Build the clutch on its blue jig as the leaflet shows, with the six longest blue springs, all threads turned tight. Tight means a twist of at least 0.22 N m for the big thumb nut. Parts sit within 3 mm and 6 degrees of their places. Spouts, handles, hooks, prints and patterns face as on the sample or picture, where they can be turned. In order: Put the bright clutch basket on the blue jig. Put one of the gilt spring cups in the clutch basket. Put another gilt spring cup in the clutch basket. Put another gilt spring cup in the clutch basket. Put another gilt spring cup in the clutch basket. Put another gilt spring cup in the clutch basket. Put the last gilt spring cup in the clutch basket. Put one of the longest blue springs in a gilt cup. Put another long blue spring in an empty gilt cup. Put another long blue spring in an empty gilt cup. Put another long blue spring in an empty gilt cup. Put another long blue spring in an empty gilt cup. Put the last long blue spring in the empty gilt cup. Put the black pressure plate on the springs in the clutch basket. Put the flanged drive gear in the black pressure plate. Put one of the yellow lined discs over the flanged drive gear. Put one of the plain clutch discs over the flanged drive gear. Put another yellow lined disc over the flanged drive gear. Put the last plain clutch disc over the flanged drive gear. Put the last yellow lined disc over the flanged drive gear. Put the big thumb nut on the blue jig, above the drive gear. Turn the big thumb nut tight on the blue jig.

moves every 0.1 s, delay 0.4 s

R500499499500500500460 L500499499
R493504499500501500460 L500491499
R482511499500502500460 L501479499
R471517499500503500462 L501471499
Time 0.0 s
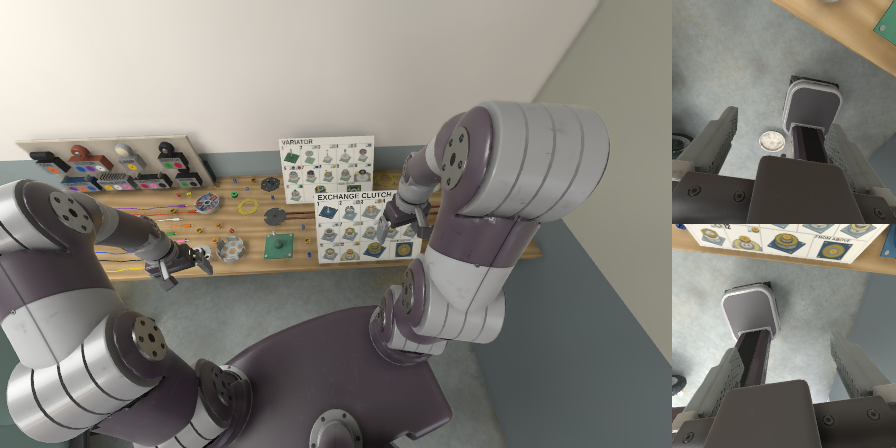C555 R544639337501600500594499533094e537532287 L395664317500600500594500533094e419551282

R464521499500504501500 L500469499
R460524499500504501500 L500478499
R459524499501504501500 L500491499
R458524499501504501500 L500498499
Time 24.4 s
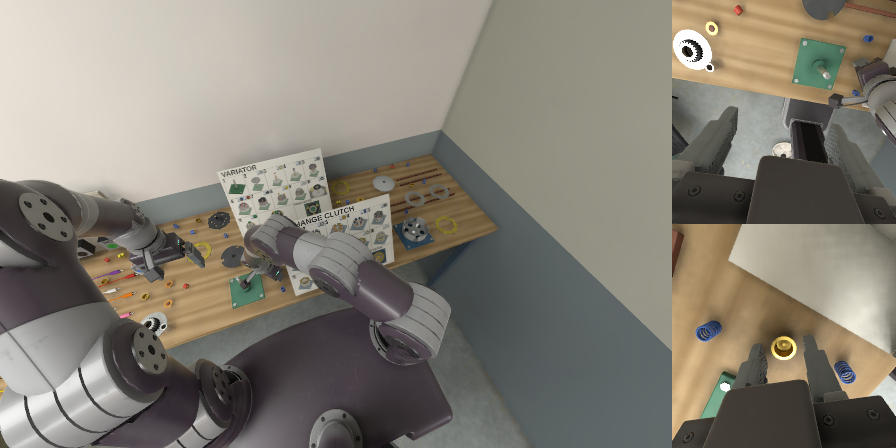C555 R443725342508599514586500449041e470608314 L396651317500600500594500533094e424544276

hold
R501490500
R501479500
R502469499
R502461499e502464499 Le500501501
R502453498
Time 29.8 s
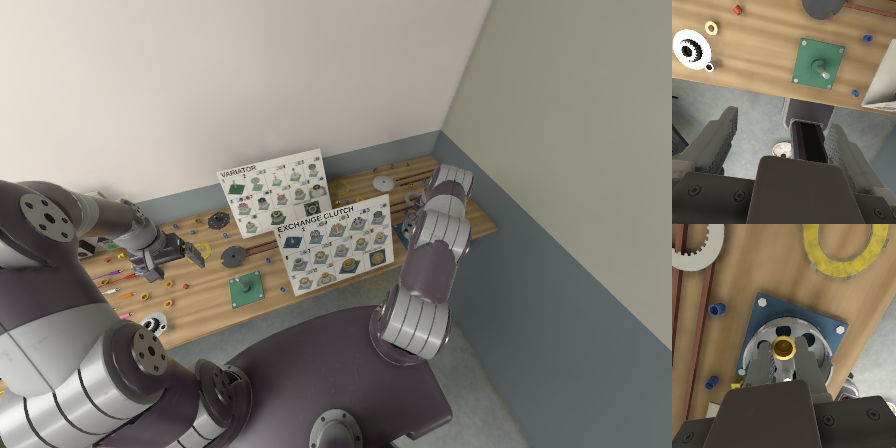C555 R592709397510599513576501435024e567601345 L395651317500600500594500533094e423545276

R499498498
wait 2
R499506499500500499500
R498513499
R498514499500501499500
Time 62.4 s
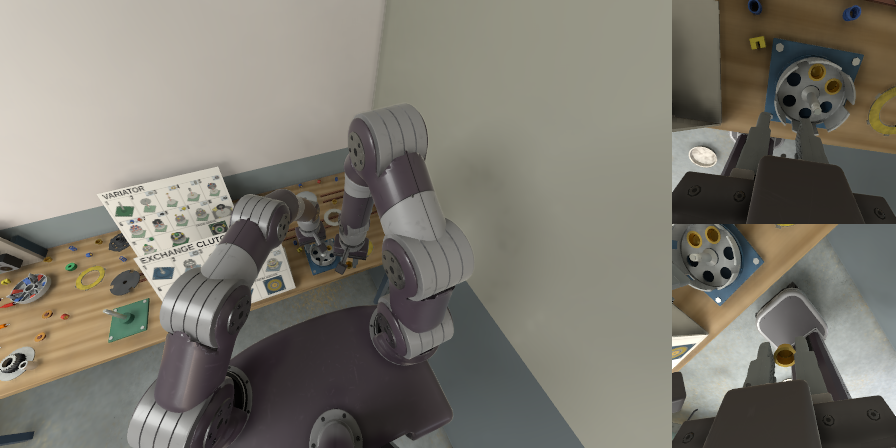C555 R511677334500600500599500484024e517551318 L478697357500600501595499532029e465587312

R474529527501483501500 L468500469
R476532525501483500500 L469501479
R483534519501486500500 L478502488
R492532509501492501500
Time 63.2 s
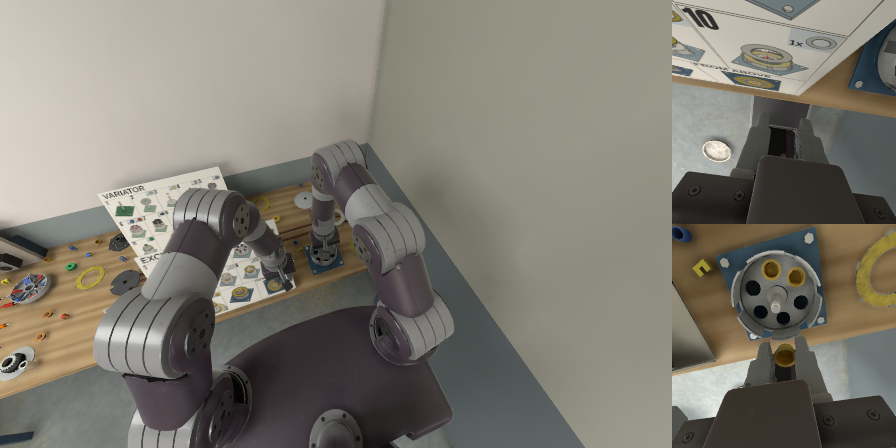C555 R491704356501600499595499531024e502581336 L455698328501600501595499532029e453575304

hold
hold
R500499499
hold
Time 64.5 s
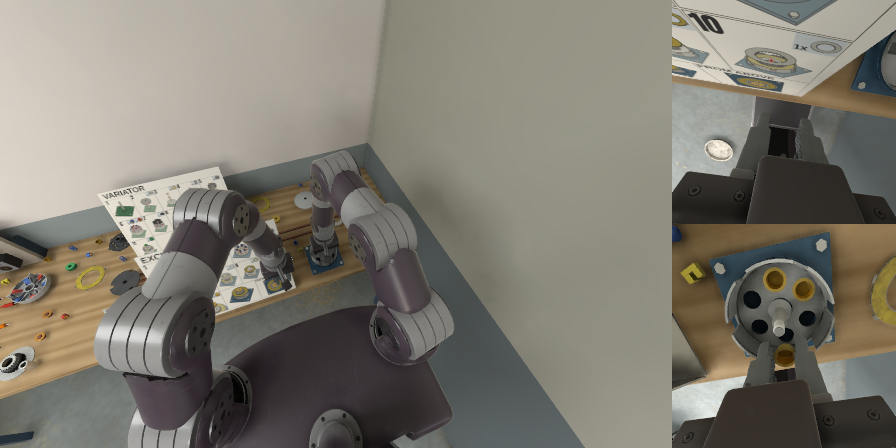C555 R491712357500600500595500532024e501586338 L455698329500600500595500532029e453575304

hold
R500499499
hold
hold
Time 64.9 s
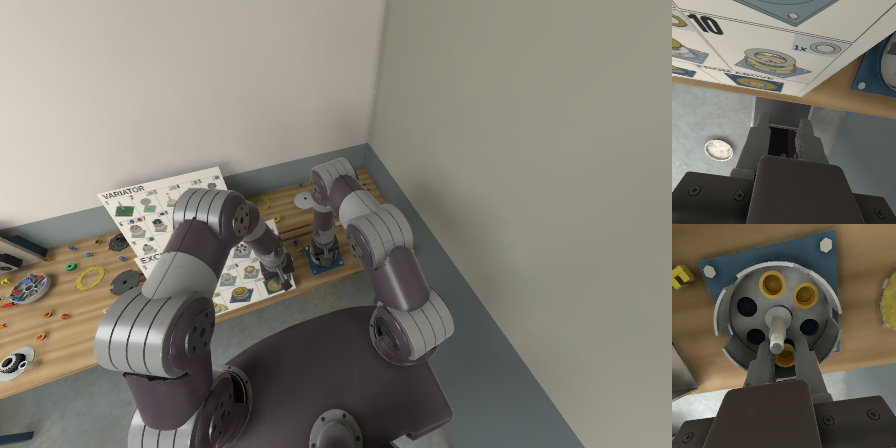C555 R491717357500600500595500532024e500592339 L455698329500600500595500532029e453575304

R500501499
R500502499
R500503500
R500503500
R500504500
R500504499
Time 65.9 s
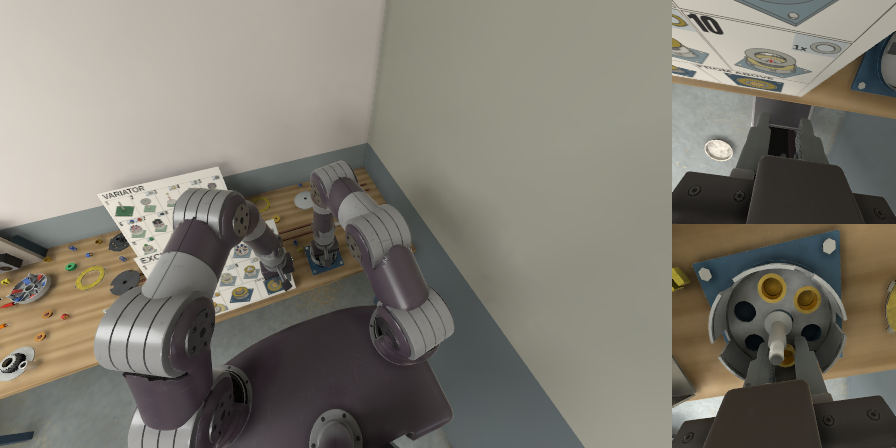C555 R491720357500600501595500532024e500594339 L455698329500600500595500532029e453575304

R500499499500500500510
R500499499500500500505 L495496493
L487490486
R500493498 L479485479
R500484498 L473482474
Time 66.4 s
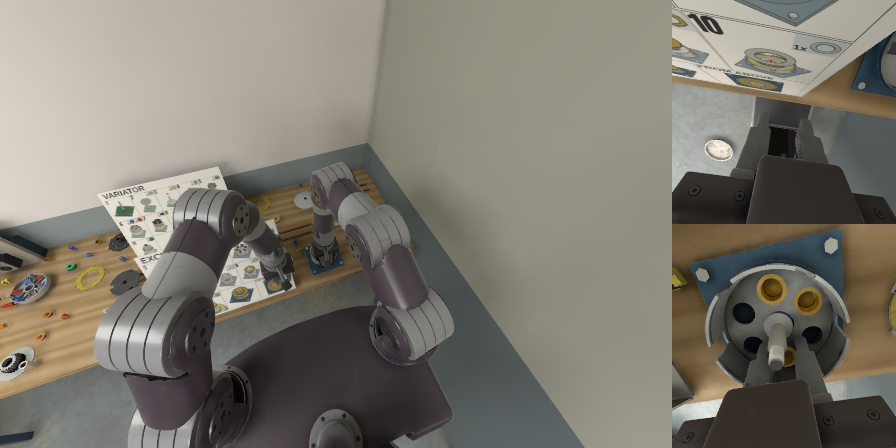C555 R491721357500600501595500532024e500595340 L455698329500600500595500532029e453575304

R500476498 L471480472
R500468499 L471480471
R498460500 L471480471
R495454501499501500505 L471480471499499500500
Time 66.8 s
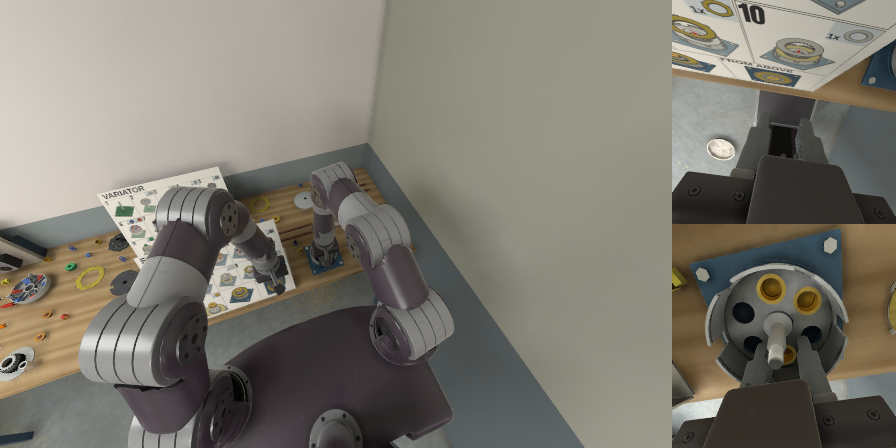C555 R491720357500600501595500532029e500594339 L449694323500600500595500532029e449570300

R490452503 L474482475
R484452505499502500500 L478485479
R480454507 L487491486
R479454509499502500500 L495496494
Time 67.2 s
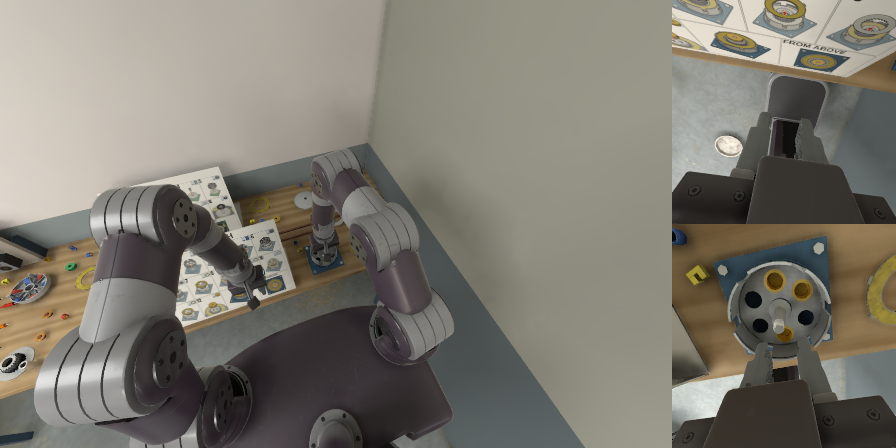C555 R491706357500600501595500532029e502581336 L436685311500600501595500532029e439561292

R478454510499502500500
R478455509500502500500
R478455508500502500500
R478454509
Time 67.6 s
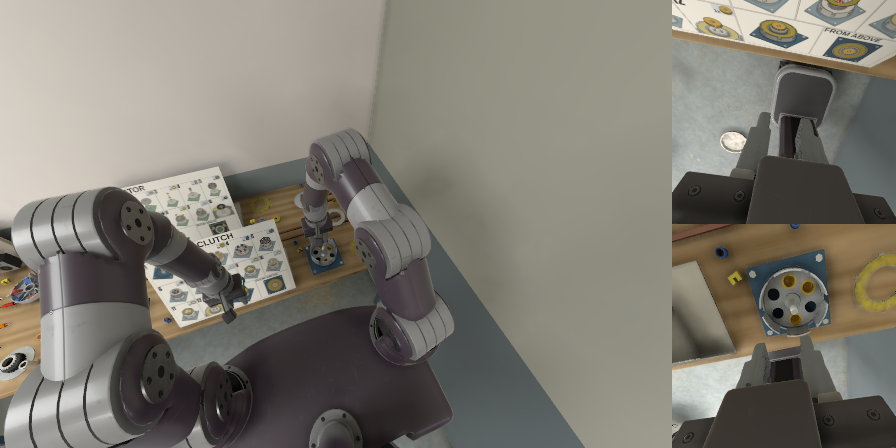C555 R484685360500600500595500530034e503567329 L427679303500600500594500533029e433555285

R480459508499502500500
R484466507
R490478504
R496492501
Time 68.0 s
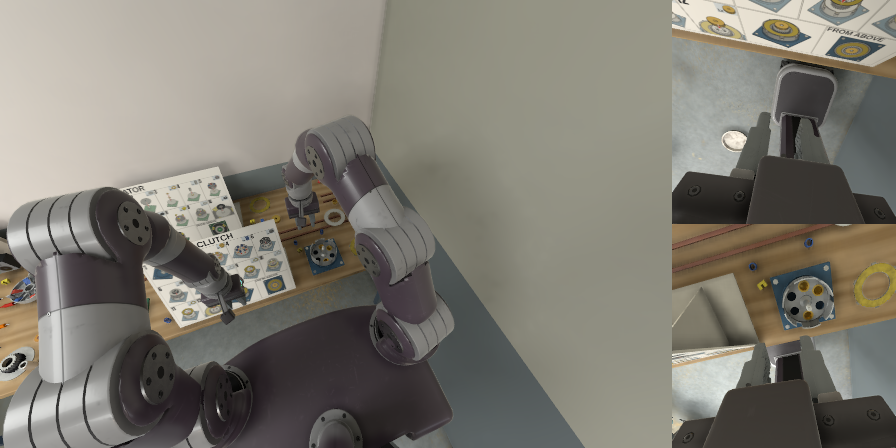C555 R474665365500600501596500527034e502558322 L427679303500600500594500533029e433555284

hold
hold
hold
B501501500
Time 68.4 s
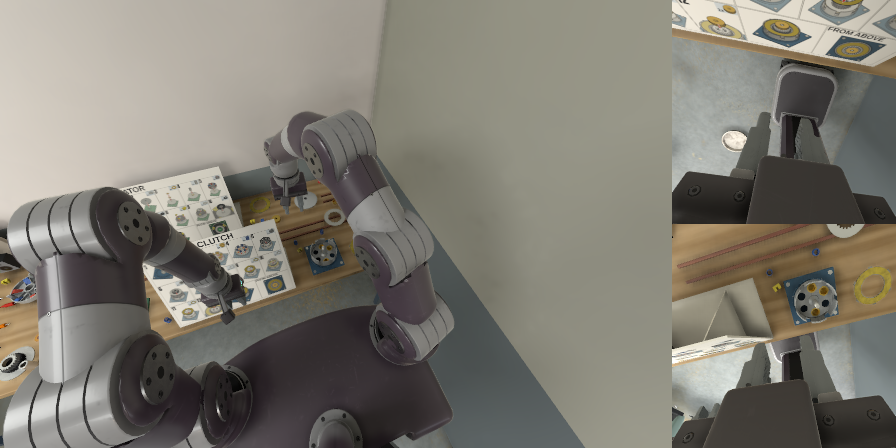C555 R468651368500600500597500525034e502555320 L427679303500600500594500533029e433555284

B502505500
B504511500
B506518500
B508523500
B510528501
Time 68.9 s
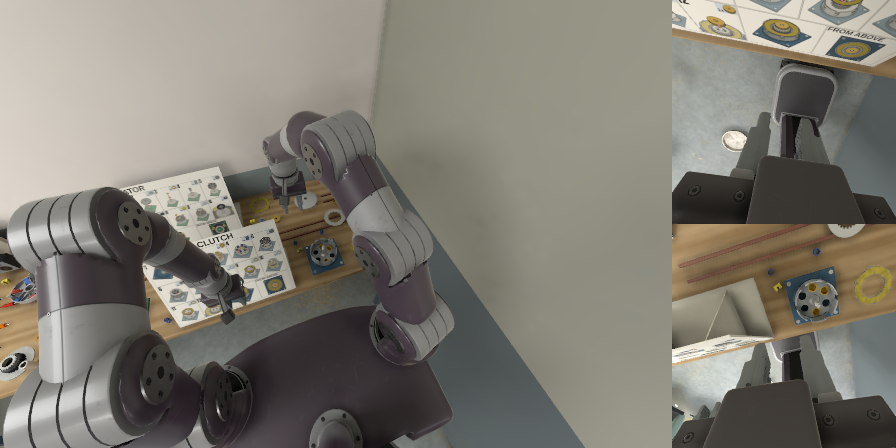C555 R467651368500600500597500525034e502555320 L427679303500600500594500533029e433555284

B512532501
B514537500
B516541500
B517546501
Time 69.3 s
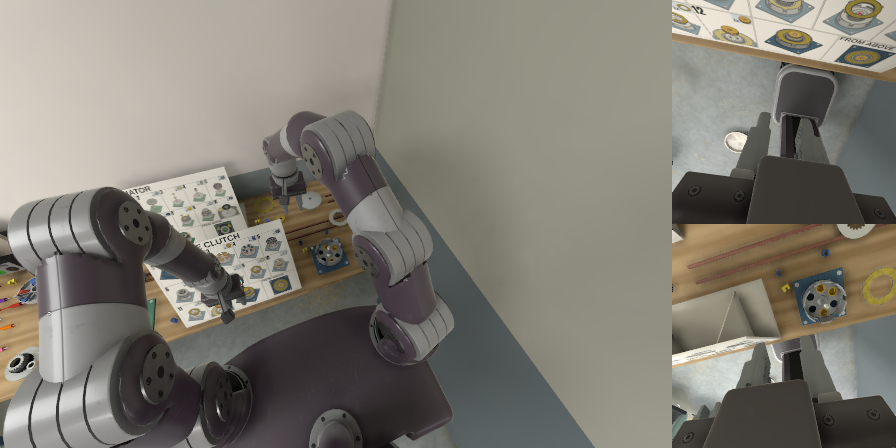C555 R467651368500600500597500525034e500555320 L426679303500600500594500533029e432555284

L499500499 B518550501
B520553501
B521557501
R499499499 B522559501
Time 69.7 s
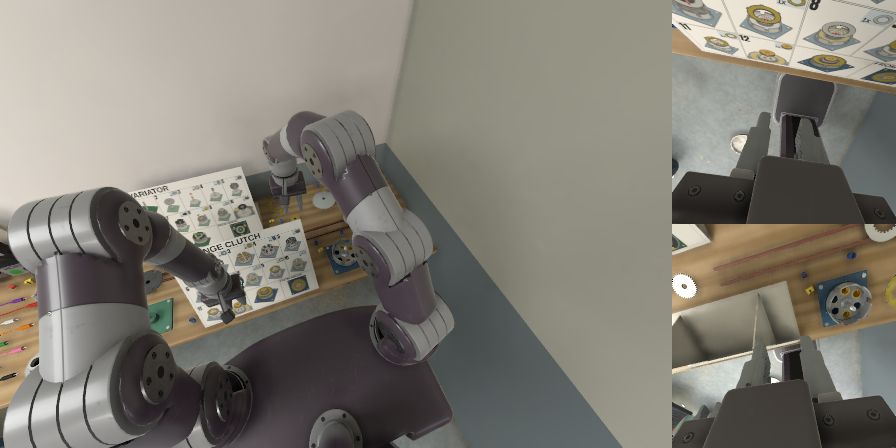C555 R467651368500600500597500525034e501555320 L427679303500600500594500533029e432555284

B523562501
B524564501
B524566501
B524566501
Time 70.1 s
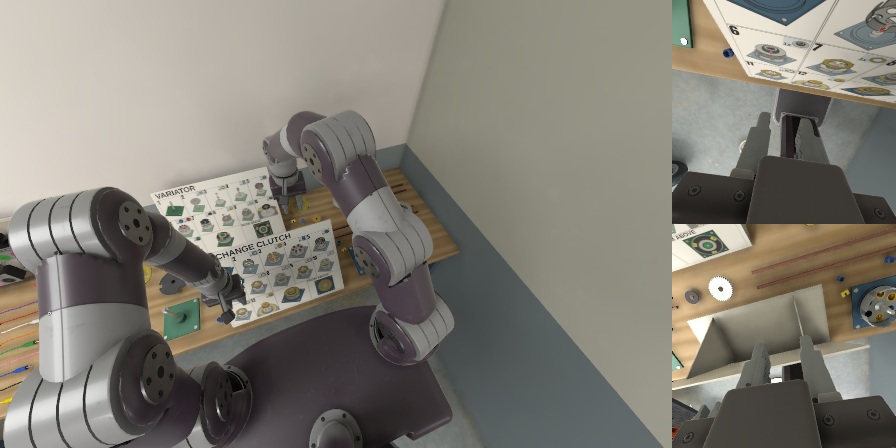C555 R467651368500600500597500525034e498555320 L427679303500600500594500533029e429555284

B525567501
B525567501
B525567501
B525568501
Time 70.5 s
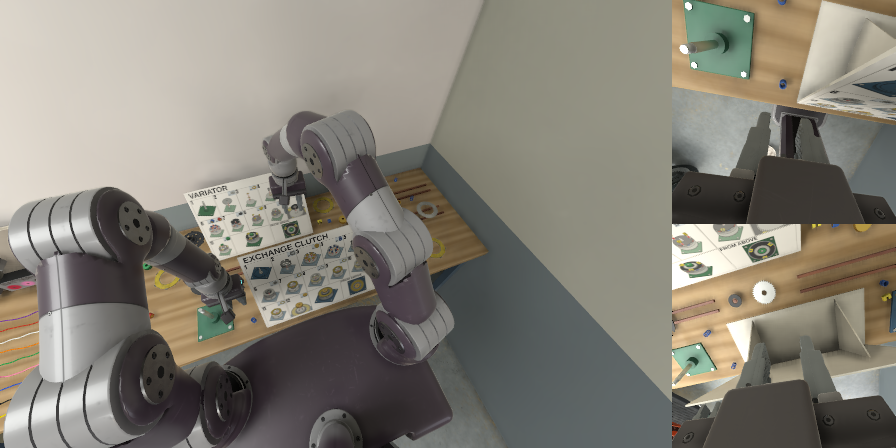C555 R467651368500600500597500525034e501555320 L427679303500600500594500533029e433555284

B525566501
B524565501
B523563501
B522560501
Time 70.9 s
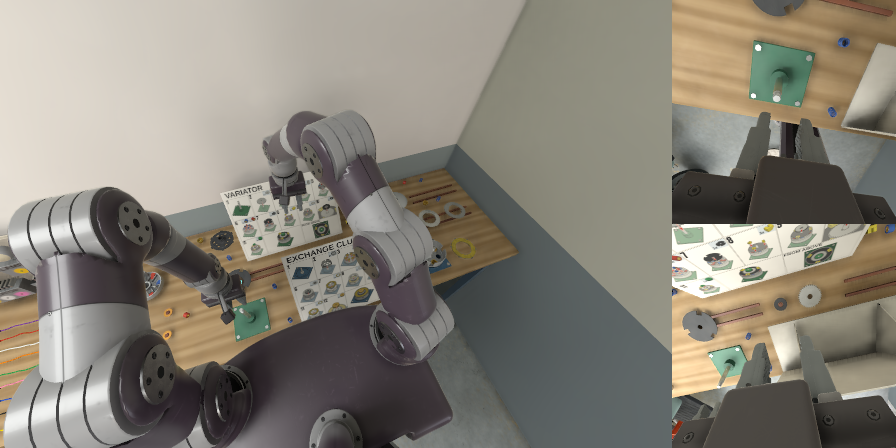C555 R467651368500600500597500525034e502555320 L427679303500600500594500533029e433555284

B522558501
B520555501
B519552501
B518547500
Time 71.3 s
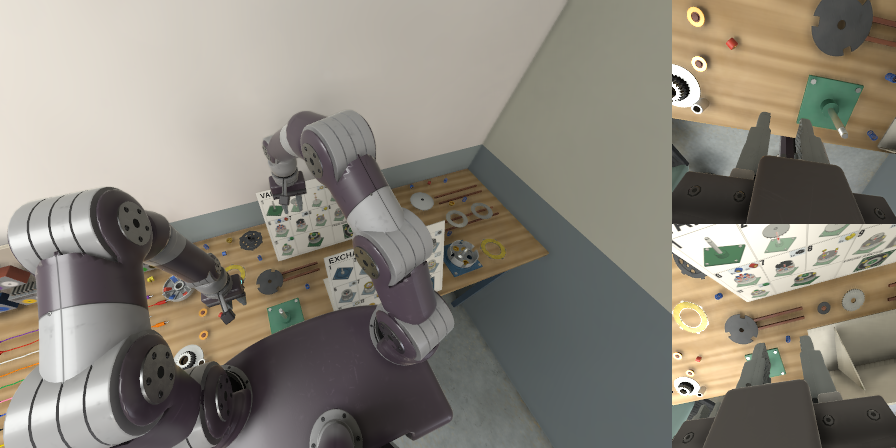C555 R467651368501600500597500525034e503555320 L427679303500600500594500533029e434555284

B516543500
B514539501
B513535501
B512530500
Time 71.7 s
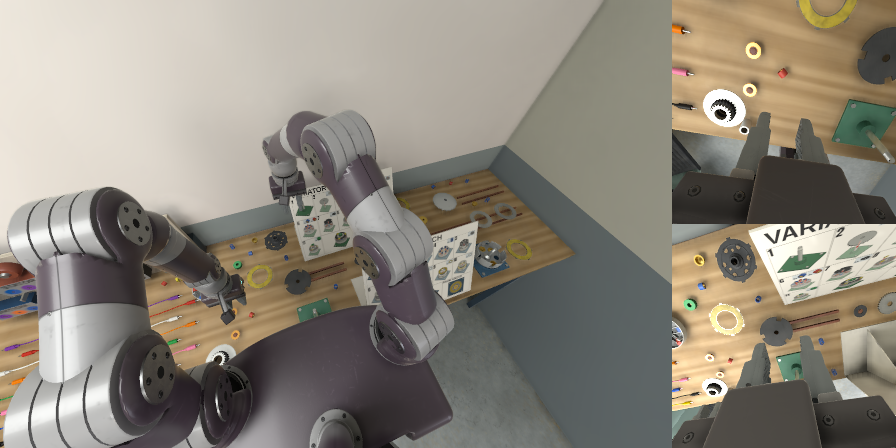C555 R467651368500600500597500525034e502555320 L427679303500600500594500533029e434555284

B509525500
B507520500
B505514500
B504509500
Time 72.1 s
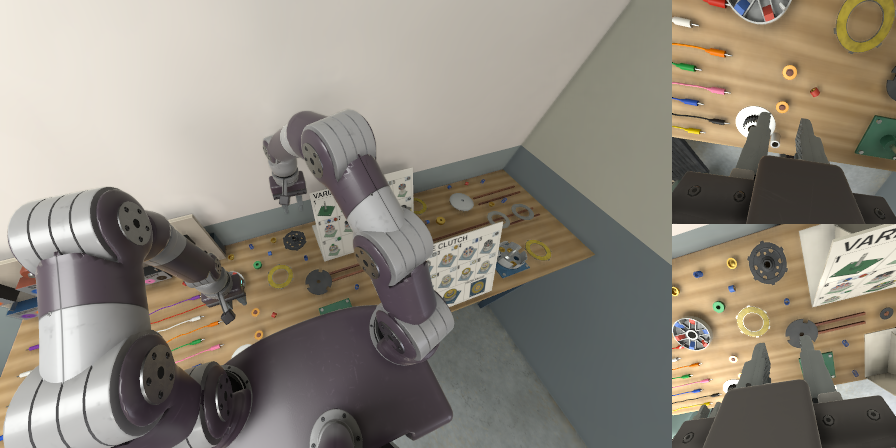C555 R468651368500600500597500525034e501555320 L427679303500600500594500533029e432555284

hold
hold
hold
hold
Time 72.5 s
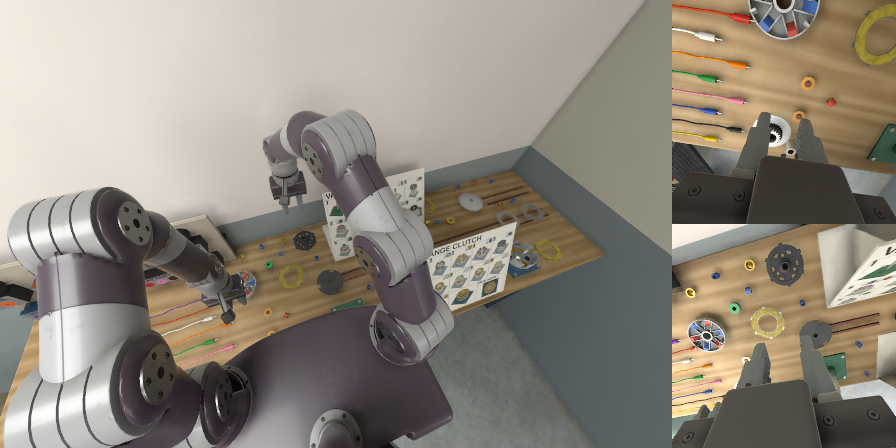C555 R468651368501600500597500525034e503555320 L428679303500600500594500533029e435555284

hold
hold
R495514503500501500500
R491530507
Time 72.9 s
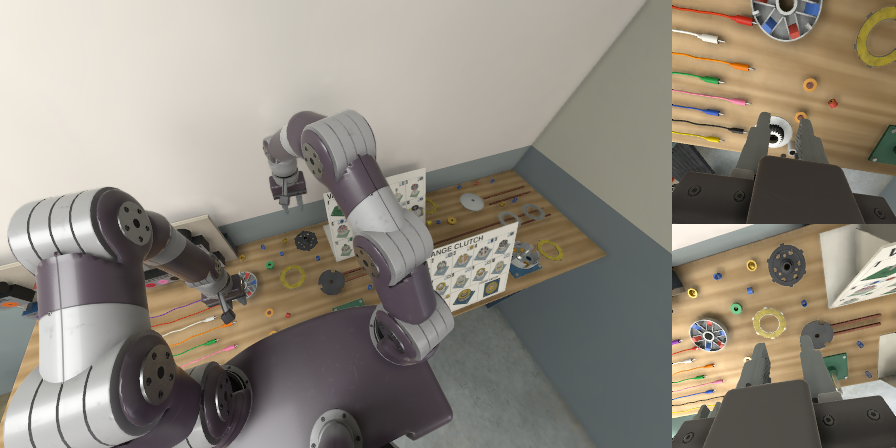C555 R467651368500600500597500525034e502555320 L427679303500600500594500533029e433555284

R488541510500502500500
R486547511500503500500
R485549512501503501500
R485550512502502501500
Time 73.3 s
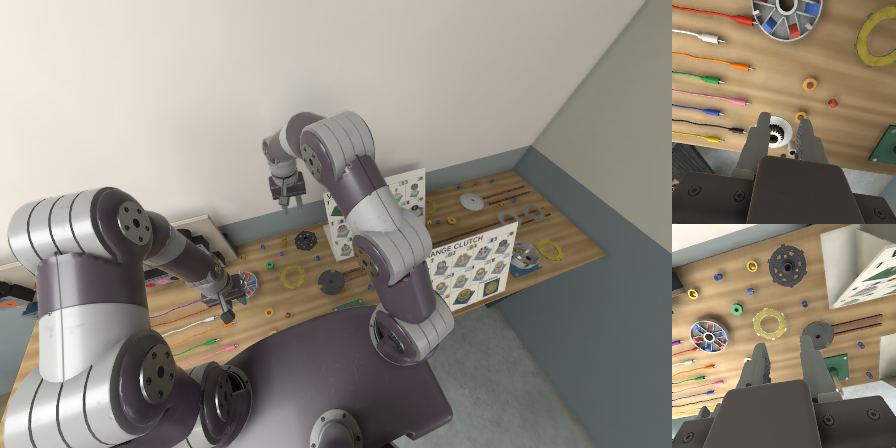C555 R466653369500600500597500524034e501557322 L427679303500600500594500533029e433555285

R485549512504502501500
R485550513507503501500
R485550514509503502500
R485549514509503503500
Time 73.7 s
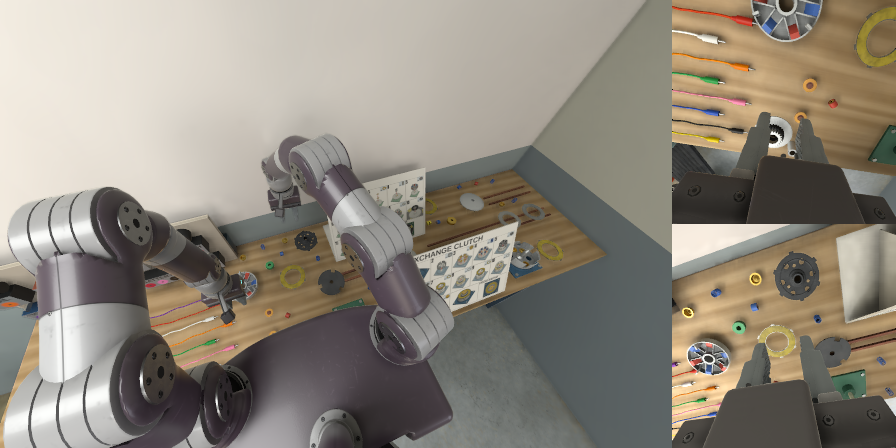C555 R460673374501600499598500521034e493572329 L427679303500600500594500533029e433555284

R486544512508502502500
R489534509506501502500
R494519505504501502500
R499505502
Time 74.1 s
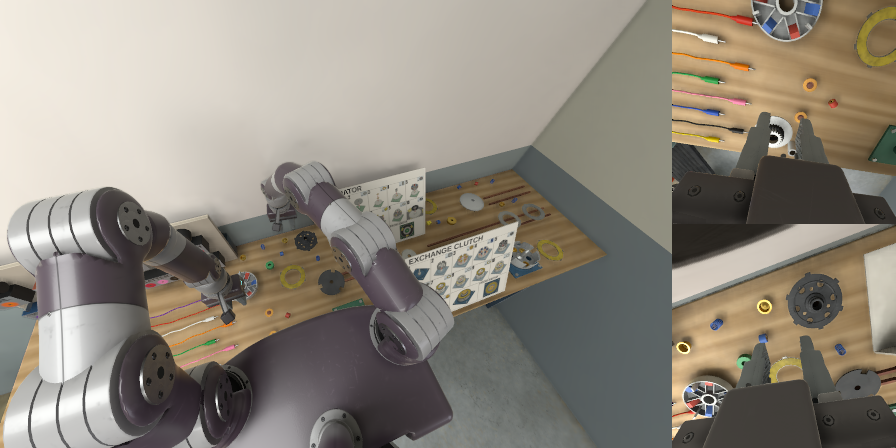C555 R454695379500600507598499517034e487592334 L427679303500600500594500533029e433555284

hold
R501499499
R500501499
R497512495
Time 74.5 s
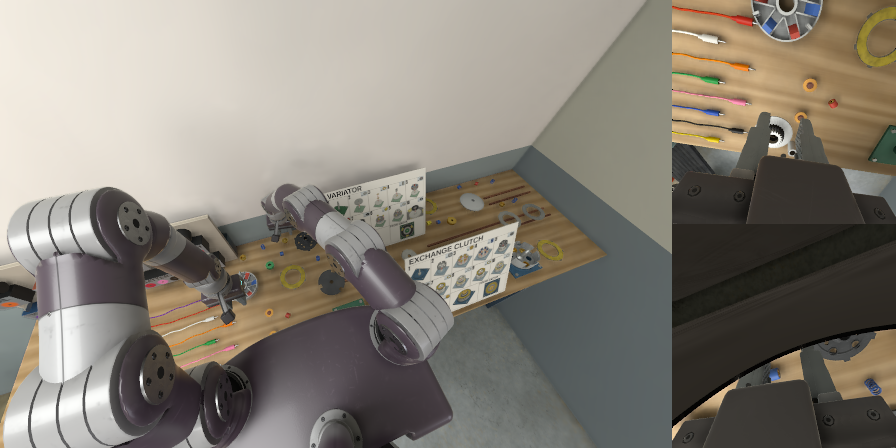C555 R449711383498599515599500515034e484607334 L427679303500600500594500533029e434555284

R494523492501500500500
R495524493
R497520496
R500515498
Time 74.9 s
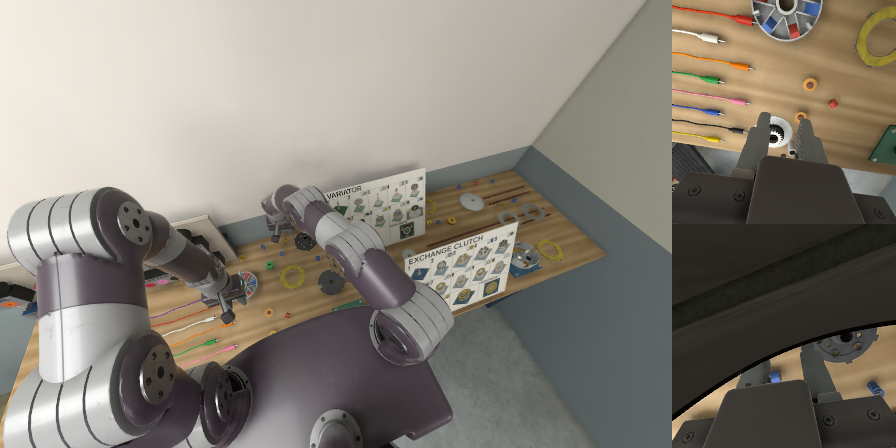C555 R449711384498599515599500515034e484608334 L427679303500600500594500533029e433555284

R501511498
R501506499
hold
hold
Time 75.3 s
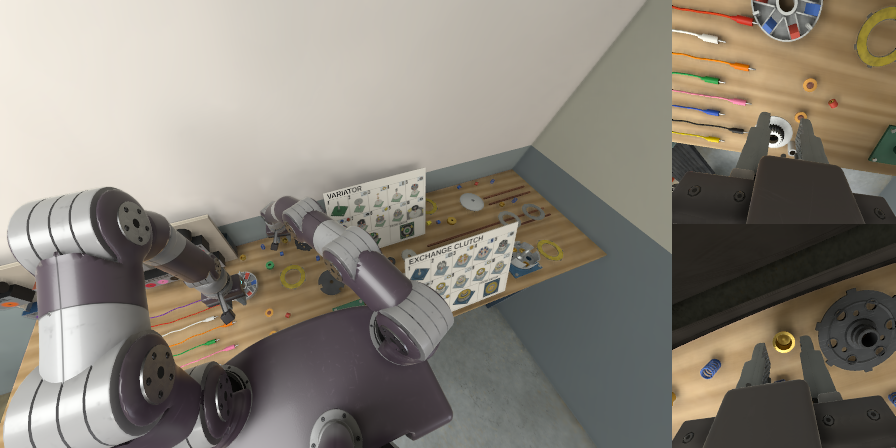C555 R447721381498599516599500515034e483618333 L427679303500600500594500533029e434555284

R501499499500500500478
hold
hold
hold
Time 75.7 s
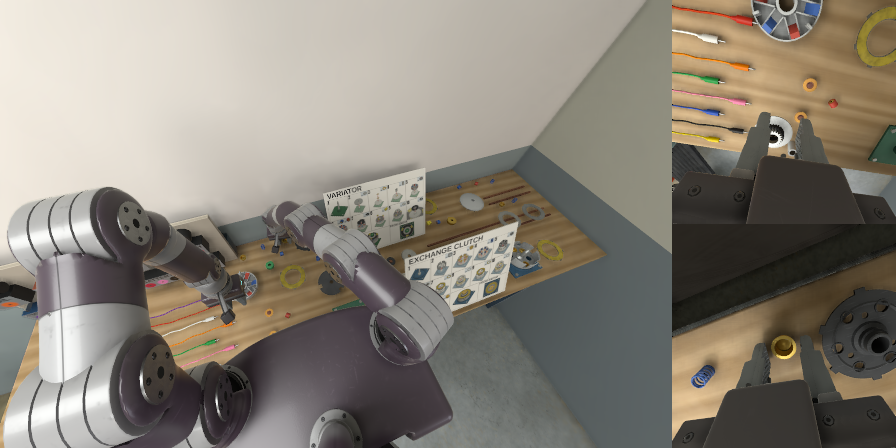C555 R446725381498599516599500515034e483621332 L427679303500600500594500533029e433555284

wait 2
R501491499 L497506511500494500511
R502483499 L493513524500487500500
R502477497498500500500 L490516532500484500500
R506474492496500499500 L489518535500483501500
R513473482493500499500 L489518535501482501500
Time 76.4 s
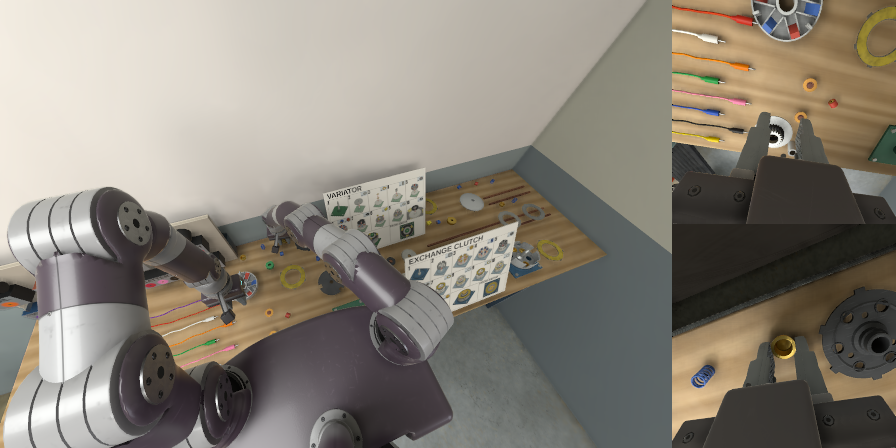C555 R446725381498599516599500515025e483621332 L427679303500600500594500533029e433555284

R521475471490500499500 L489518535501481501500
R527480465491500498500 L488518536501481501500
R530487462493500498500 L489518535501482501500
R530493462495500499500 L489518534502482503500
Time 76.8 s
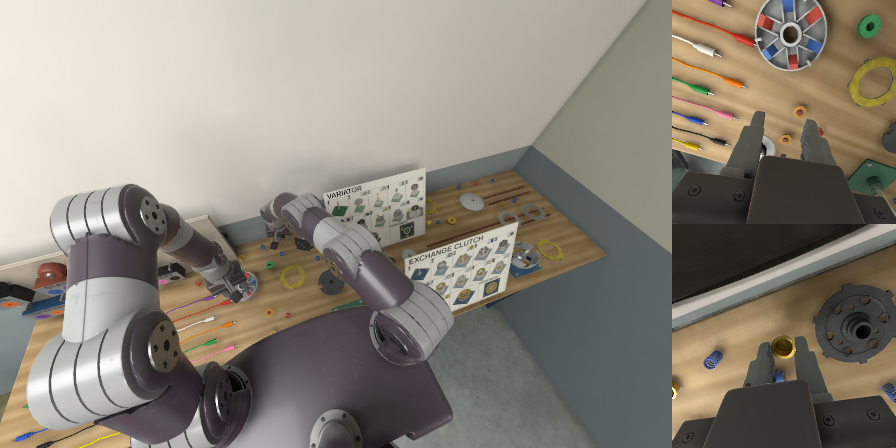C555 R448714378498599513599500515025e483606333 L422688317500600499583501556040e430566296

R530496463 L488518535503483505500
R526497467 L487518535503483506500
R521497474 L488517534503483506500
R512498485 L488517534504483505500
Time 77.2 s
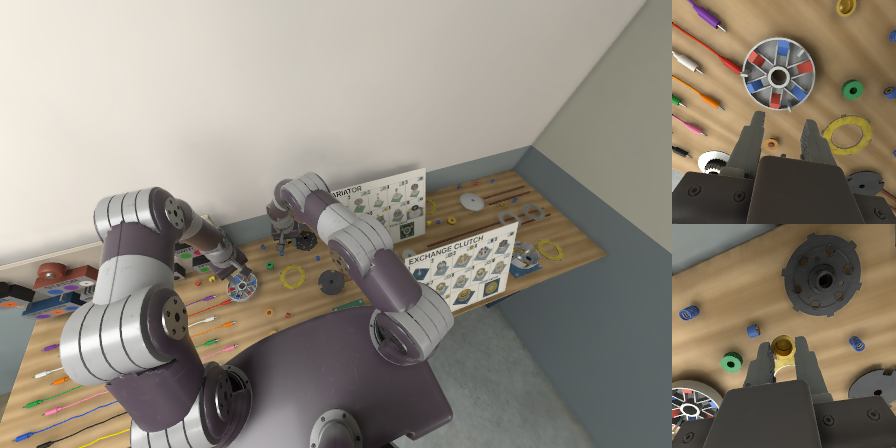C555 R459707364499600502599500515025e487590331 L417696333499600499564501577040e427578305

L488517534504483505500
L489515531504484505500
L491513526504487505500
R501499499 L495507515503493503500
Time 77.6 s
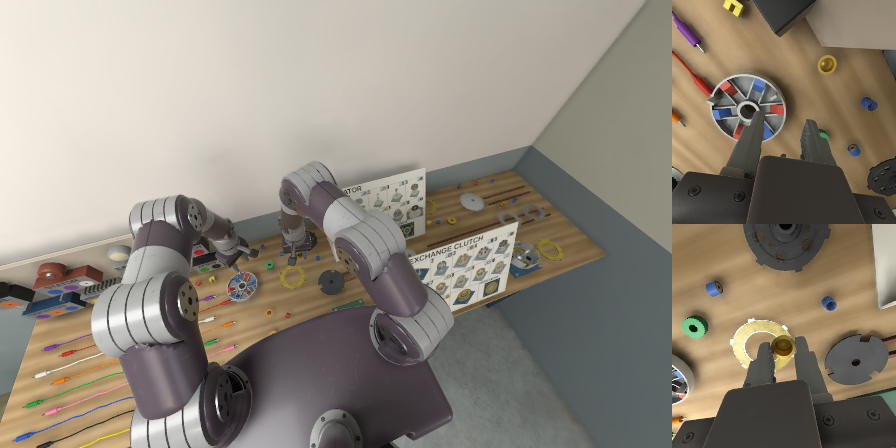C555 R468706352499600501599501515025e489584328 L412703347492600500545503589040e427587310

L499501505
hold
hold
L499510500
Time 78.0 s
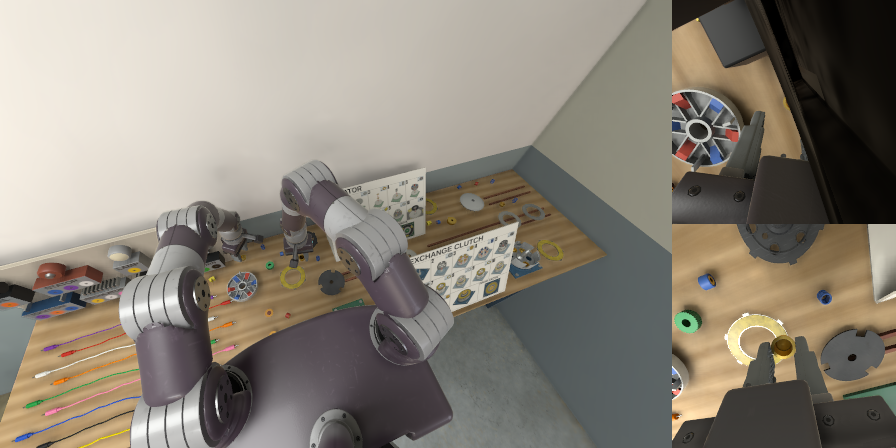C555 R469706351500600500599500515025e489584328 L407711361485599502521501598040e428602315

L497521501500499500500
L497522501
L497518500501500500500
L498515499
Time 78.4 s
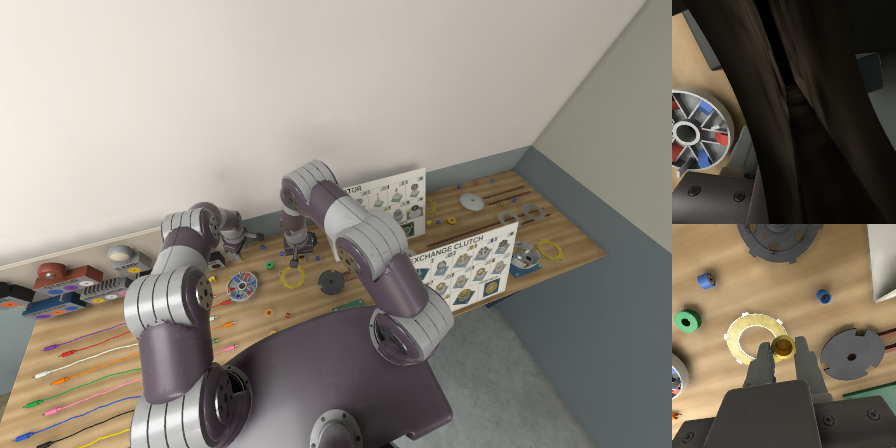C555 R469706351500600500599500515025e489584328 L406712362485599503520500598040e427604315

L498512498
L499507498500500498472
L499504498
L499501499500500498500
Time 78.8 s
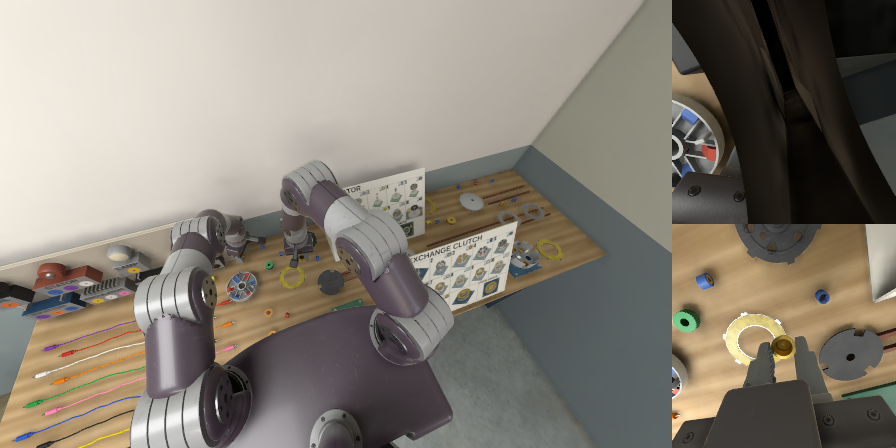C555 R469706351499600500599501515025e488584328 L405719362483599503520500598040e426611316

hold
hold
hold
R512492503 L498493499
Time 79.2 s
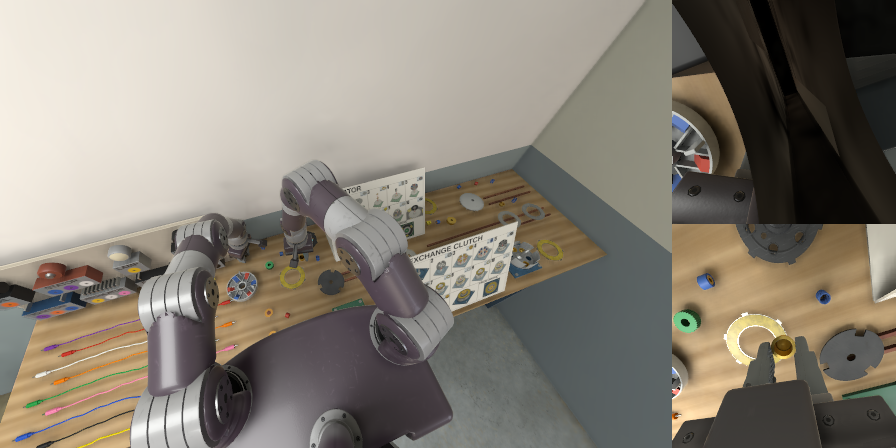C555 R469706351500600500599500515025e488584328 L405723362483598504520500598024e427614316

R525484508 L499484498
R534479511 L500472499500500497500
R540476512 L503464498499500496500
R542474513 L508457497499500495500
R542474513500500498500 L514454494499500494500
R543474514 L519453492498500494500
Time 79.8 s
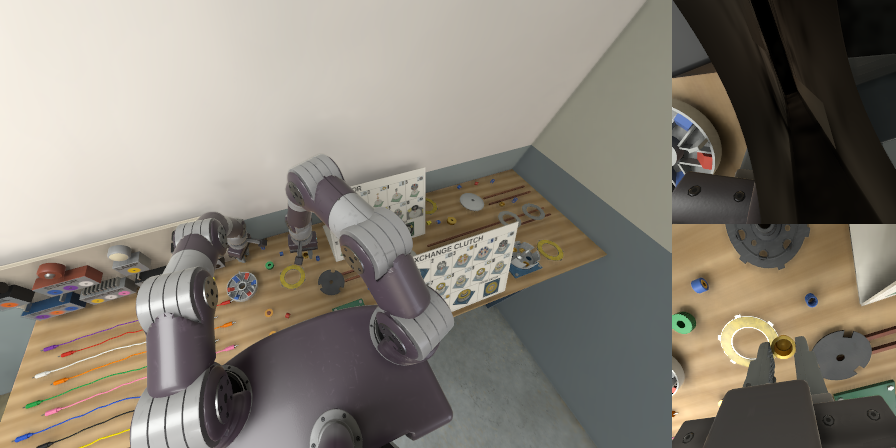C555 R476701353499600500599501515025e496578329 L406719361483599504520500598024e427608315

R543475514 L522454492498499493500
R543475514 L524454492498499493500
R541475514 L524455491498500494500
R536477512 L524455491
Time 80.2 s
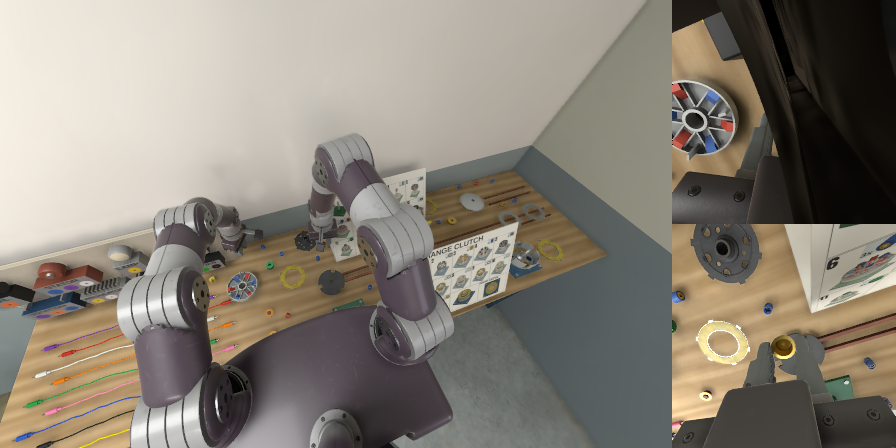C555 R492692359499600500599501515025e507570331 L409704361489599503520499598024e428595314

R529481509 L524455491499500498500
R517490504 L523456490
R506496501 L523455490
L522455491
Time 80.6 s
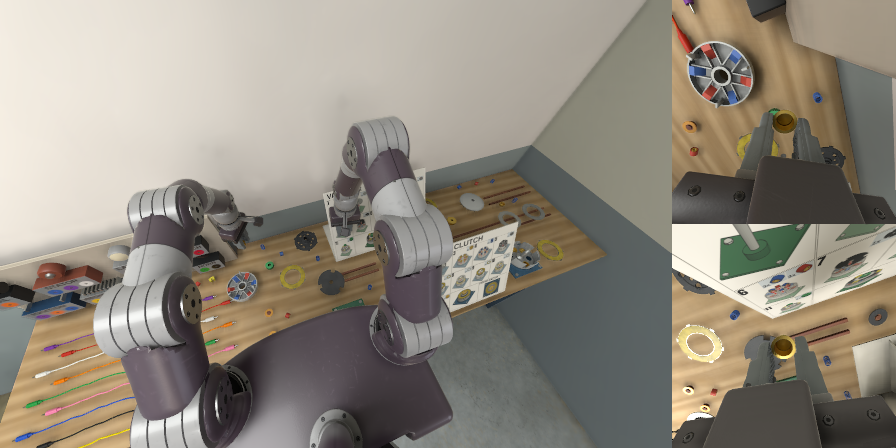C555 R510681366500600500599500515025e520562331 L418684358498600501519499598024e431578308

L522456491
L520461491
L516469493
L509482496
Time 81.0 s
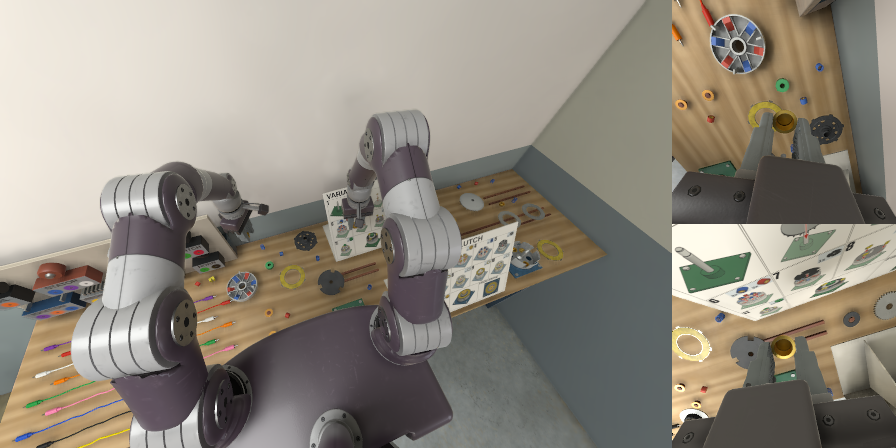C555 R518676368501600500599499515025e525559330 L430663354499600501519499598024e438560299

L503493498
hold
hold
hold
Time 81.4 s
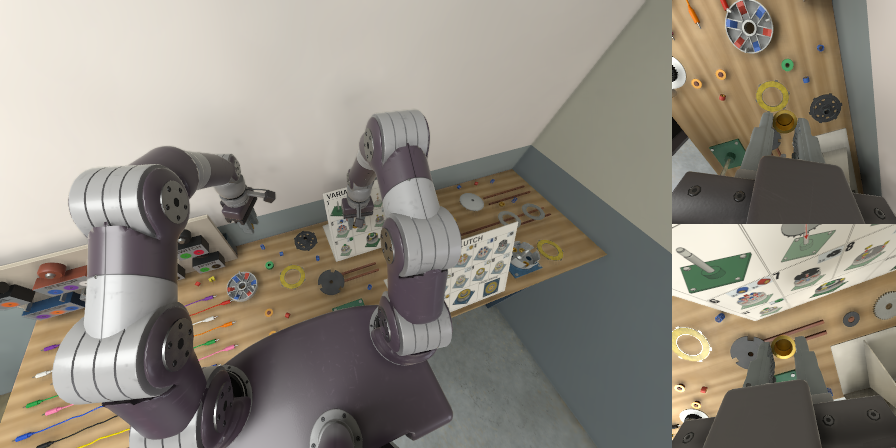C555 R518676369501600500599499515025e525559330 L437649351500600501519499598024e442553293

hold
R499499498 L500499497
hold
hold
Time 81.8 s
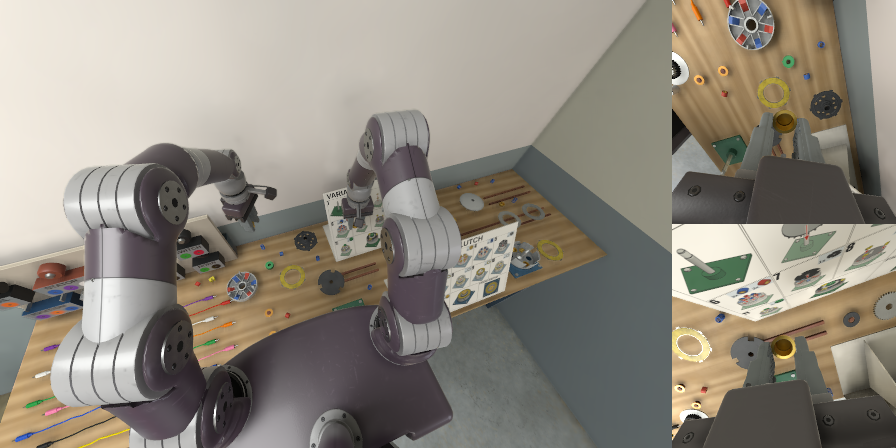C555 R518676369501600500599499515025e525559330 L438647351500600500519500598024e442553292

hold
B500499500
B499495500
B497490500
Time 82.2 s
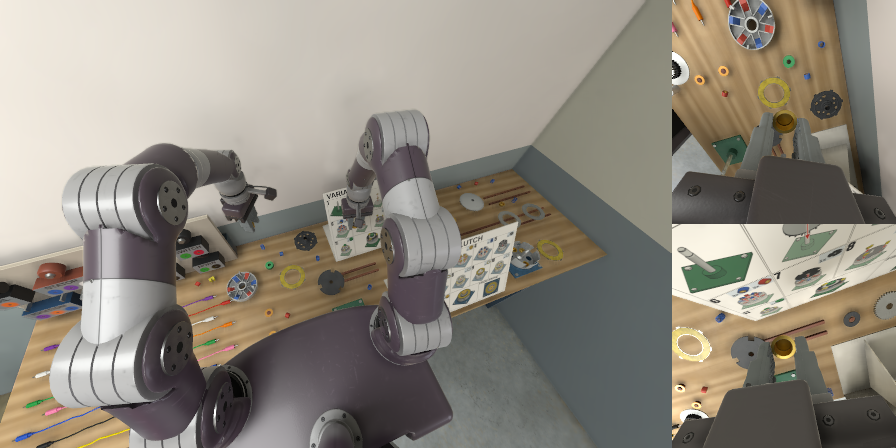C555 R518676368501600500599499515025e525559330 L438647351500600500519500598024e442553292

B496484500
B495479500
B494473500
B493469500
B492465500
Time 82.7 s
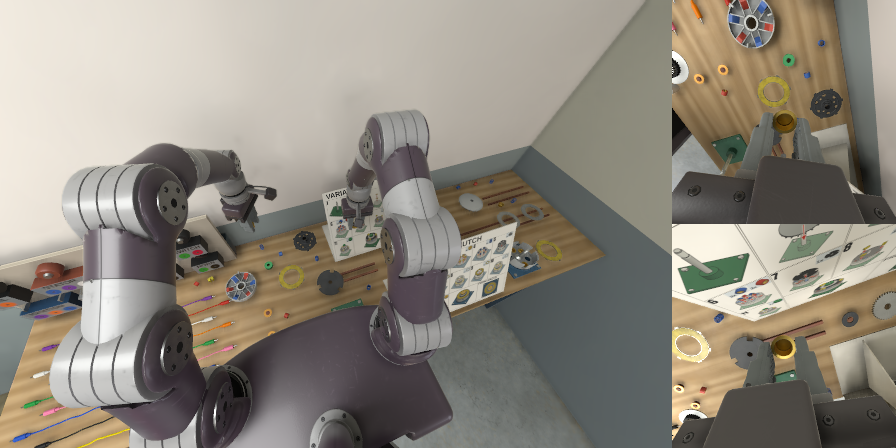C555 R519676368501600500599499515025e526559330 L438648351500600500519500598024e444553292

B490460500
B489455501
B489451501
B488448500
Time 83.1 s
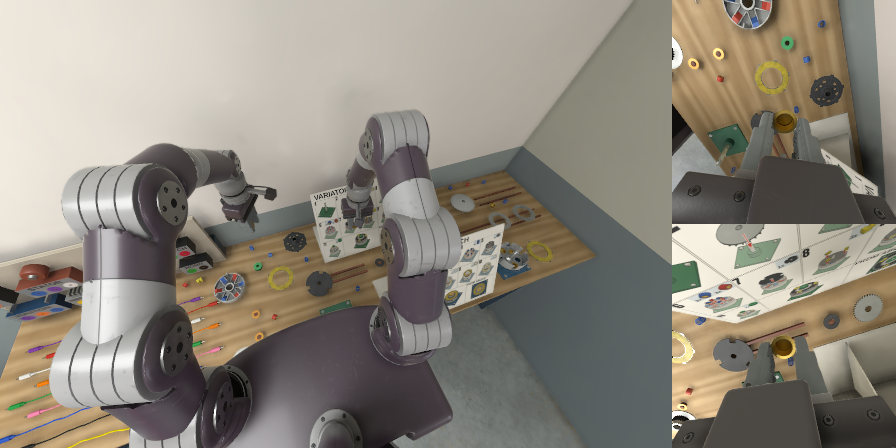C555 R518676368501600500599499515025e527559330 L438647351500600500519500598024e445553292

B487444500
B486441500
B485438500
B485435500
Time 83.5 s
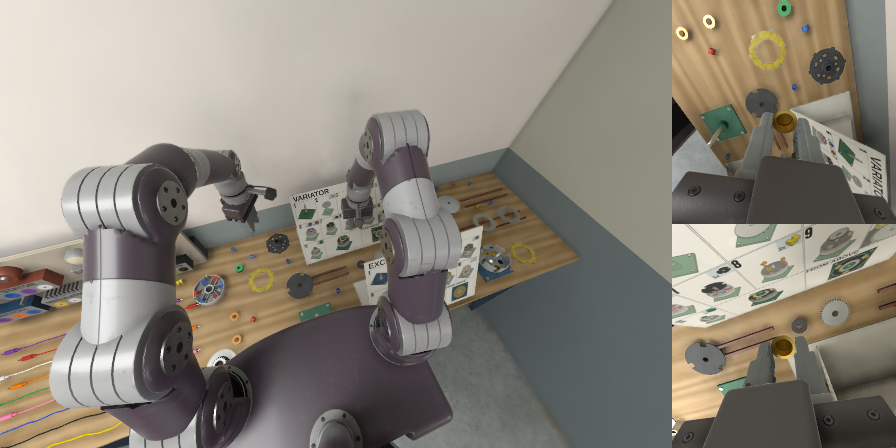C555 R518676369501600500599499515025e528559331 L438647351500600500519500598024e446553293

B485434501
B484431501
B483431500
B483429500
